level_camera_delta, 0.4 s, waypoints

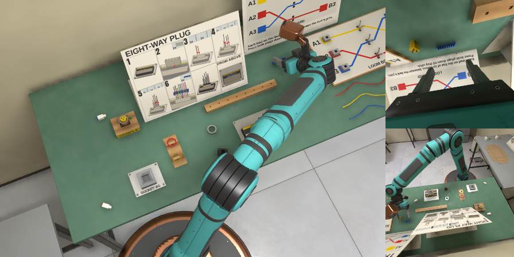R 349 1309 817, -31 67 68, -91 0 -42, 76. Camera 1392, 0 93 37, 100 0 0

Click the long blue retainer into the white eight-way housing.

R494561518500501500500
